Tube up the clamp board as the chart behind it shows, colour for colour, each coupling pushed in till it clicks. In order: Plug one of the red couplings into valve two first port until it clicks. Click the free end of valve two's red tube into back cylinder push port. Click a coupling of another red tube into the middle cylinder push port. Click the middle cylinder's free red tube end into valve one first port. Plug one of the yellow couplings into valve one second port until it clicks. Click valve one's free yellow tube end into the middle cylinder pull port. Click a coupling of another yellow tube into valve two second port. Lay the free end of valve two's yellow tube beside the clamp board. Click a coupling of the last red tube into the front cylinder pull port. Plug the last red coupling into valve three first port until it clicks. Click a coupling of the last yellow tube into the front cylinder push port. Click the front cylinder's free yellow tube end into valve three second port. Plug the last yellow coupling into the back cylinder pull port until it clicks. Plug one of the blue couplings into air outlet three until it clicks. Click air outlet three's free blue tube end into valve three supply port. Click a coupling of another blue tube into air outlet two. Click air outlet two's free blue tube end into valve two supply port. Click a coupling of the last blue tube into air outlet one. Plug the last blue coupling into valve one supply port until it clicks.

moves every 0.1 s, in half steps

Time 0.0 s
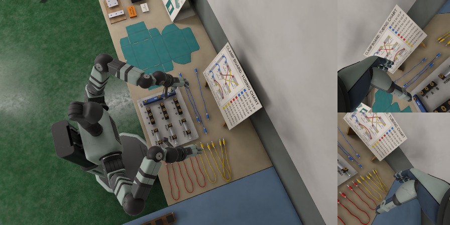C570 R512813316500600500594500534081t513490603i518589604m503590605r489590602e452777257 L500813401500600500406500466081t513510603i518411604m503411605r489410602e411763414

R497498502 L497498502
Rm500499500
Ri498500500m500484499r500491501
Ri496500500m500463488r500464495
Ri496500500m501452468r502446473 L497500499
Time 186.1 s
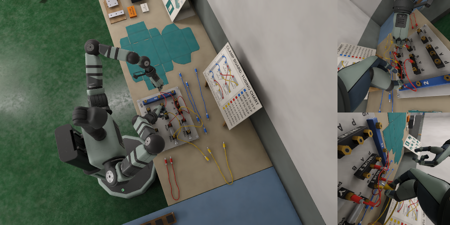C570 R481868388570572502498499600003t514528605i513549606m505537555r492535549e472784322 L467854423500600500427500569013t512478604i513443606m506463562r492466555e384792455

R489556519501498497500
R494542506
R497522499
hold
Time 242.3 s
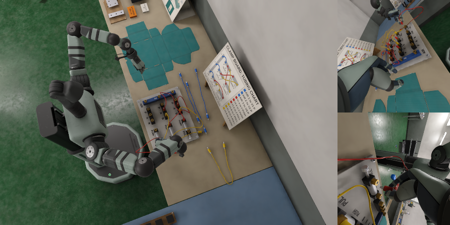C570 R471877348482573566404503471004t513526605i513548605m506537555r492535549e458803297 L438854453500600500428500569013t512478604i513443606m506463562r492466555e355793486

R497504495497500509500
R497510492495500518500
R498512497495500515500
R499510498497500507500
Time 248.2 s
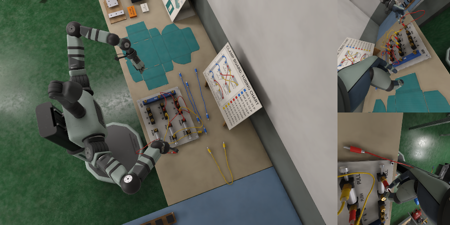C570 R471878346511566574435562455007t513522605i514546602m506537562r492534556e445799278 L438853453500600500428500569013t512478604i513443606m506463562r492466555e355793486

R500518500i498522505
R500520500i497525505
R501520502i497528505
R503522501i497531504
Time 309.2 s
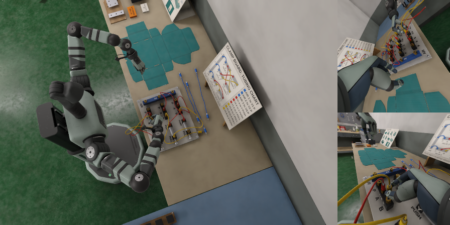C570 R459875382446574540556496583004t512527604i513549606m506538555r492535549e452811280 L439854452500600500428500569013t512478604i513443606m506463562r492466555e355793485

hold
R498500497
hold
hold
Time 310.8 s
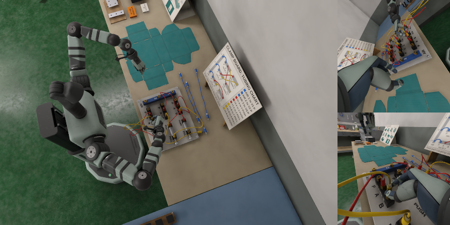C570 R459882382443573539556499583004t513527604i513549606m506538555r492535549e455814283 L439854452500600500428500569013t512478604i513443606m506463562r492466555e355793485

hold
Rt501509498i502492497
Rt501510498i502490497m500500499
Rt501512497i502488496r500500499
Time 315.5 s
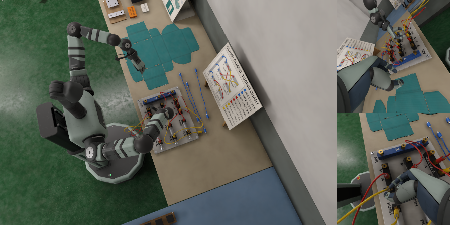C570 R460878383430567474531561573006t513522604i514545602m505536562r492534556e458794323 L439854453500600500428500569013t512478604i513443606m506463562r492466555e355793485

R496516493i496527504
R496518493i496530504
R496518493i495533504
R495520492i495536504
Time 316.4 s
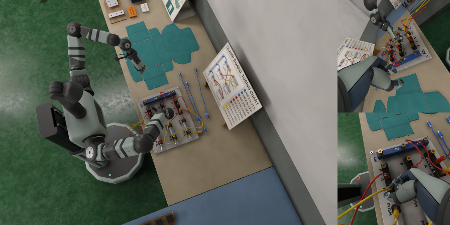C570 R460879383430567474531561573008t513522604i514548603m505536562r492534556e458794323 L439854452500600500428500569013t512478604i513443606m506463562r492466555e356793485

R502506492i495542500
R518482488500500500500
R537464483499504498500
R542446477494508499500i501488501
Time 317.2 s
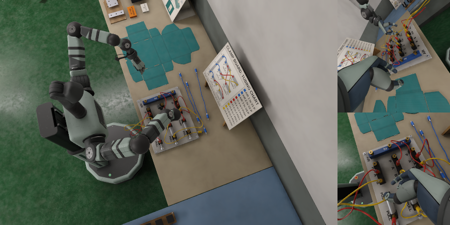C570 R471866377428566478539565566014t512521604i512560605m505536562r492534556e454788321 L439853453500600500428500569013t512478604i513443606m506463562r492466555e355793485

hold
hold
Ri500499500
hold
hold
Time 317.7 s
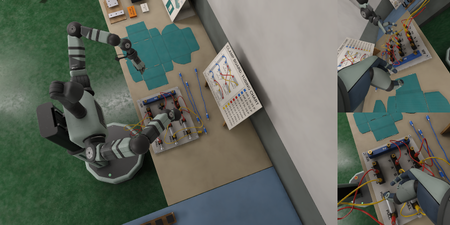C570 R471866376428566478539565565013t513522604i513558605m505536562r492534556e454788320 L439854453500600500428500569013t512478604i513443606m506463562r492466555e355793485

R498500497
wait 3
B501503500
B506513500
B512527500
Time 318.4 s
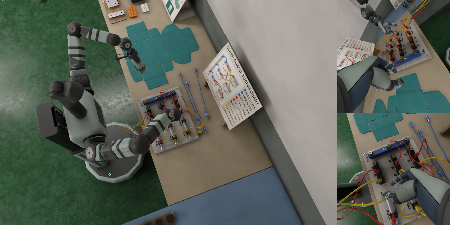C570 R471866377428566478539564566013t513522604i513558605m505536562r492534556e454788323 L439853454500600501428499569013t512478604i513443606m506463562r492466555e355793487

B517540500
B520549500
B522553500
B522550500
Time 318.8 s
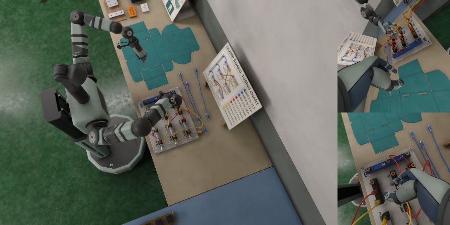C570 R473866397428566478539565565013t513522604i513558605m505536562r492534556e455788345 L440854473499600500428500569013t512478604i513443606m506463562r492466555e357793509

B519544501
B514533501
B509520500
hold
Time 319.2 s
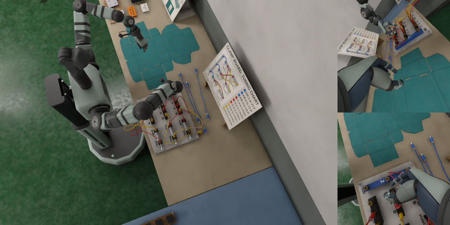C570 R474866417428566477539565565013t513522604i513558605m505536562r492534556e457787360 L441854493500600500428500569013t512478604i513443606m506463562r492466555e358792525

hold
hold
hold
hold
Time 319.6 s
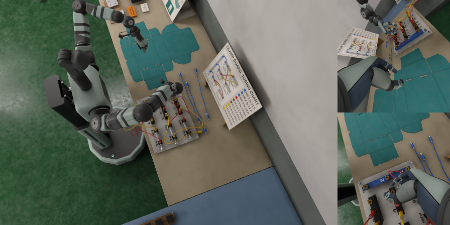C570 R474866416428566478539565566013t513522604i513558605m505536562r492534556e457787360 L441853492500600500428500569013t512478604i513443606m506463562r492466555e358793525

hold
hold
hold
R514492481494510499500
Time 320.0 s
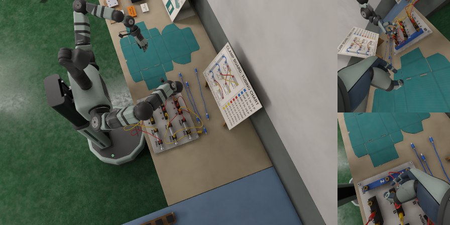C570 R474866417428566477539565565013t513522604i513558605m505536562r492534556e457788361 L441854493500600500428500569013t512478604i513443606m506463562r492466555e358793525

R533488466489520498500
R549490454482534495500
R558492443476546492500
R557494441473552489500
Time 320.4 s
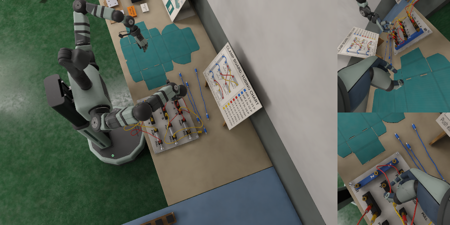C570 R484864408426566487555571545013t513522604i513558605m505536562r492534556e455786360 L441854493500600500428500569013t512478604i513443606m506463562r492466555e358793525

R550498446473554489500
R547498451472556487500
R543498455473556484500
R538498459475556483500
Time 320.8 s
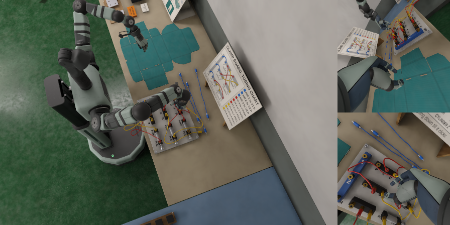C570 R494864399429571502571570509013t513522604i513558605m505536562r492534556e454784360 L441854493500600500428500569013t512478604i513443606m506463562r492466555e358793525

R536498460478556481500
R536496460479556478500
R534496461477554476500
R533498462479554475500
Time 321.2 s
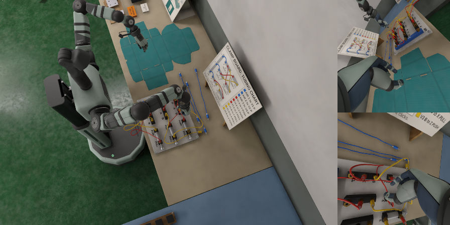C570 R503864389448583517574555461013t513522604i513558605m505536562r492534556e453783360 L441854493500600500428500569013t512478604i513443606m506463562r492466555e358793525

R533498462483554473500
R534500461483554470500
R534500461484552468500
R538502459484550465500
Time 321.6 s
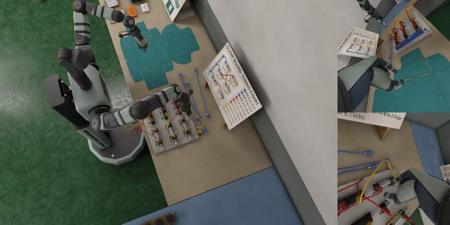C570 R511864382472593522563535430013t513522604i513558605m505536562r492534556e453783361 L441854493500600500428500569013t512478604i513443606m506463562r492466555e358793525

R540506455486550464500
R545518452488548460500
R550532448490546459500
R550554448491542461500
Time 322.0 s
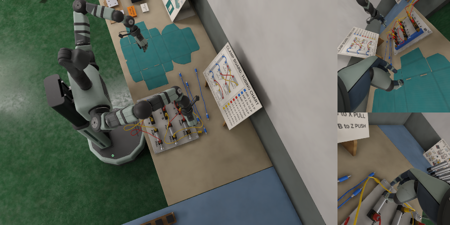C570 R522867372507598516539512409013t513522604i513558605m505536562r492534556e457787363 L441854493500600500428500569013t512478604i513443606m506463562r492466555e358793525

R548574452493536464500
R537578462496526472500
R525570472499516479500
R513554484500508488500
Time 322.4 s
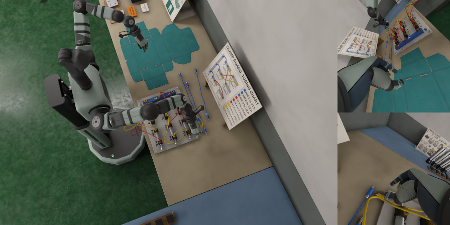C570 R532882363533594507518501402013t513522604i513558605m505536562r492534556e463800365 L442854493500600500428500569013t512478604i513443606m506463562r492466555e358793525

R505542492
R498522497
hold
hold
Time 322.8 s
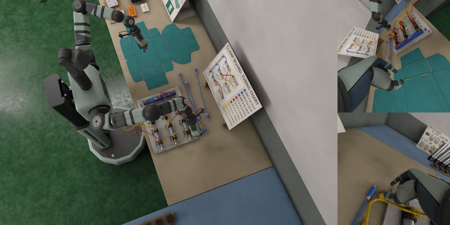C570 R534889361536593506516500401013t513522604i513558605m505536562r492534556e465805366 L441854493500600500428500569013t512478604i513443606m506463562r492466555e358793525

R499498498
R498500501
R495504508
R492508517
R492514517
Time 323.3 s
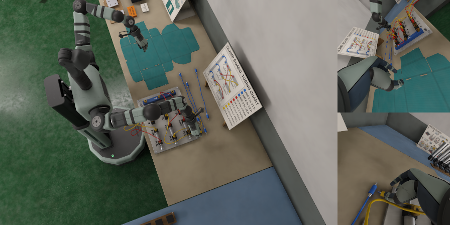C570 R533890363536593506516500401013t513522604i513558605m505536562r492534556e465805367 L441854493500600500428500569013t512478604i513443606m506463562r492466555e358793525

R493518514500502500500
R495512508
hold
hold
hold
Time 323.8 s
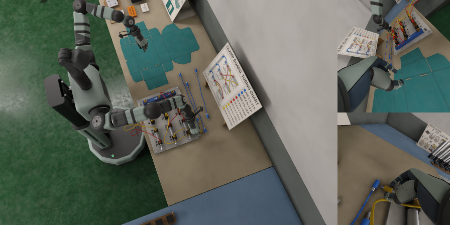C570 R533893365536593505515500401013t513522604i513558605m505536562r492534556e466807369 L441854493500600500428500569013t512478604i513443606m506463562r492466555e358793525

hold
hold
R499498498
hold
R499498498
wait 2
R498506494500498500500
R497514492
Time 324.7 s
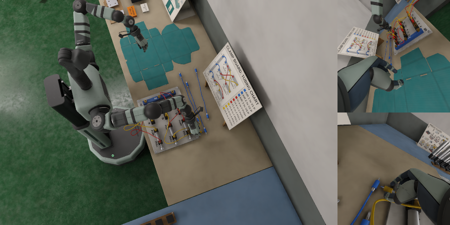C570 R533894365536593505516500401013t513522604i513558605m505536562r492534556e466807369 L441854493500600500428500569013t512478604i513443606m506463562r492466555e358793525

R496516493
R498512497
R498506497
R498502497
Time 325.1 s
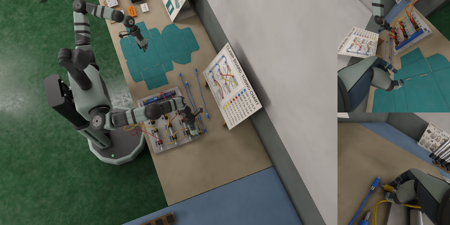C570 R532896364536593506516500401013t513522604i513558605m505536562r492534556e466809369 L441854493500600500428500569013t512478604i513443606m506463562r492466555e358793525

hold
R499500498
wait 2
Ri500498500
Rt500503500i500495500
R496500498
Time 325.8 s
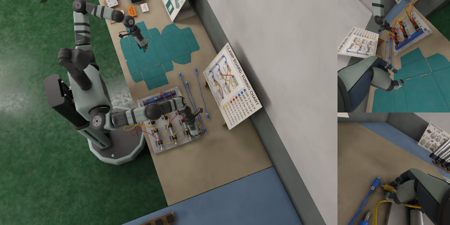C570 R533896364536593506516500401010t513523604i513555605m505536562r492534556e466809369 L441854493500600500428500569013t512478604i513443606m506463562r492466555e358793525

Rt500504500i500495500
Rt500503500i500495500
R499498498t500503500i501495500
Rt500503500i501494500
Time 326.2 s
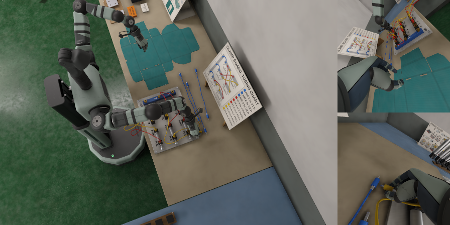C570 R532897364536593506516500401005t513526604i513550606m505536562r492534556e466809368 L441854493500600500428500569013t512478604i513443606m506463562r492466555e358793525

Rt500499500i500499499
Rt500505499i501493498m500500499r500500499
Rt501511497i502488496m500500498r500500497
Rt501514496i502486495m500500497
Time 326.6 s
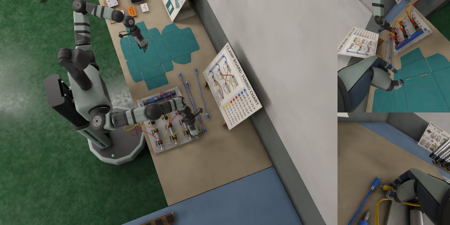C570 R532897364536593506516500401003t513526604i514548605m505536561r492534554e466809369 L441854493500600500428500569013t512478604i513443606m506463562r492466555e358793525

Rm500500497
Rm500500497r500500498
Rm500500497r500500498
Rr500500498
hold
Rm500500497r500500498
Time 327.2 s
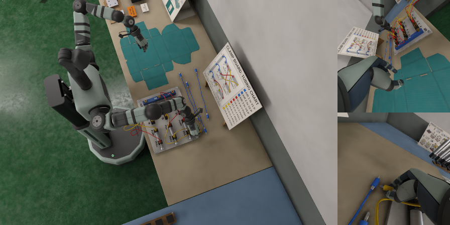C570 R532897364536593506516500401003t512526604i513547605m505536557r492534551e466809369 L441854493500600500428500569013t512478604i513443606m506463562r492466555e358793525

hold
hold
R499478498m500501498r500501498
R499456498500498500500
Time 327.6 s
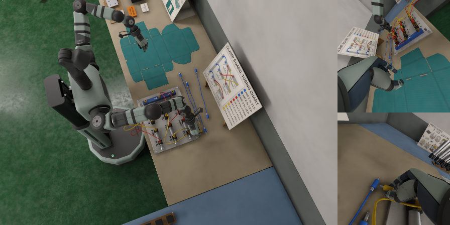C570 R533893364536593506516500401003t512526604i513547605m505537554r492535548e466808368 L442854493500600500428500569013t512478604i513443606m506463562r492466555e358793525

R496438498500484512500
R495432496501470523500e484450468
R497440495502458529500m500500499r500501499
R497454495503450534500
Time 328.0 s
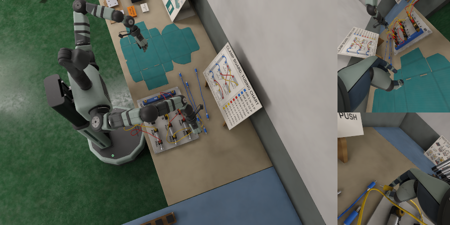C570 R531881364516598513539506408004t512526604i513547605m505538553r492536547e462797362 L441854493500600500428500569013t512478604i513443606m506463562r492466555e358793525

R499464496504446531500
R501468497504444528500
R499474498505442526500
R497476499505440523500
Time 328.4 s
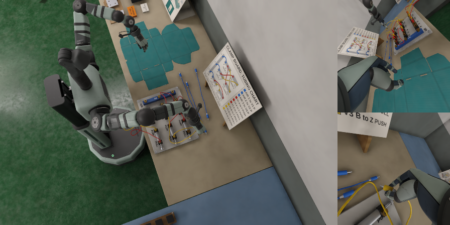C570 R531875364488598517571520433004t512526604i513547605m505538553r492536547e459792355 L441854493500600500428500569013t512478604i513443606m506463562r492466555e358793525

R499478498506440520500
R497480499505440516500
R497480499506438513500
R497480499507438510500
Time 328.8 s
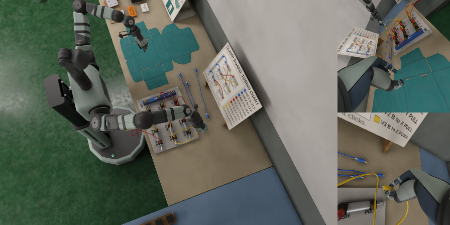C570 R530870364470595511590532471004t512526604i513547605m505538553r492536547e457790351 L441854493500600500428500569013t512478604i513443606m506463562r492466555e358793525

R496482501506438506500
R494484499507436503500
R493482500507438500500
R493482500509438499500
